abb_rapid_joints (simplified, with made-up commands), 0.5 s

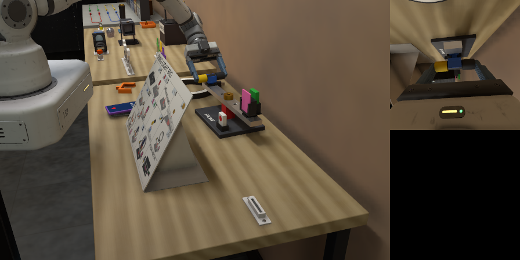R joints -60 77 51 -39 89 143, 482 452 824, 30 -73 -62, 93 37 2, 92. Torso joints 543. Base. Camera 461 -764 1220, -3 90 -44, 100 2 -2
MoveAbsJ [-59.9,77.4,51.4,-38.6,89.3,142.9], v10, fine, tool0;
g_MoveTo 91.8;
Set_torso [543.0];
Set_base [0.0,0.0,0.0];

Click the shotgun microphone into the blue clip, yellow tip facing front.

MoveAbsJ [-59.7,77.9,51.5,-38.6,88.6,143.1], v20, fine, tool0;
g_MoveTo 81.9;
Set_torso [542.0];
